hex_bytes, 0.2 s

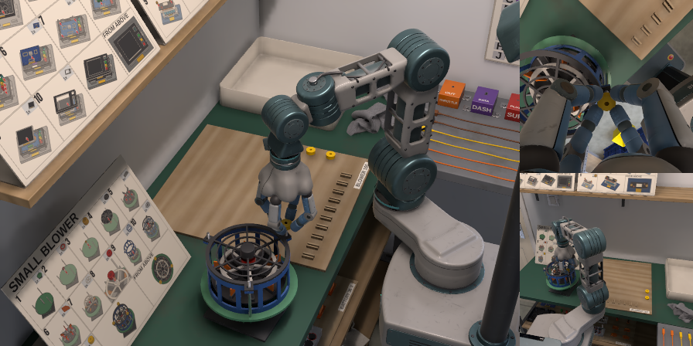R 29 1159 1225, 0 100 0, 90 0 -44, 21, tips 0 -19 157, 20 0 157, 0 20 157, -20 0 158. Base. Camera 2218, -1 64 77, 100 2 0

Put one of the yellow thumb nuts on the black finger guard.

8017FD839800800800F6D800800800800800800800800800800800800800800800
